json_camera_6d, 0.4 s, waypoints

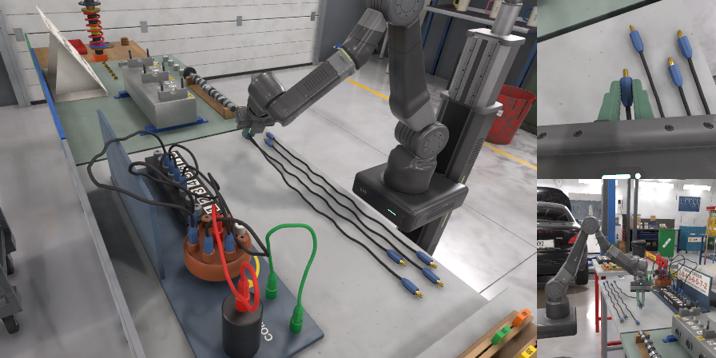R -60 -143 1117, -25 35 90, 94 -12 31, 14. Base. Camera 590, 6 -82 -57
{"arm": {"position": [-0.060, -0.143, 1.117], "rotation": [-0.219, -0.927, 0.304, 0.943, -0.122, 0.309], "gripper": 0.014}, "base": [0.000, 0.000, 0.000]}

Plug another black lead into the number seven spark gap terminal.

{"arm": {"position": [-0.113, -0.152, 1.055], "rotation": [0.042, -0.713, 0.700, 0.997, 0.072, 0.014], "gripper": 0.000}, "base": [0.000, 0.000, 0.000]}
